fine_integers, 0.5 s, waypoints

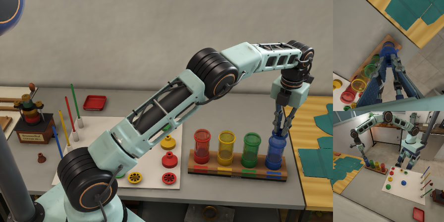R 675 -165 208, 0 0 -100, 0 -100 0, 14. Base. Camera -258 -501 1058, 57 52 -64, 65 -76 -3
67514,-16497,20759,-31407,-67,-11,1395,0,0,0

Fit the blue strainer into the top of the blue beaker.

67508,-16363,18469,-31408,-66,-17,1086,0,2,0
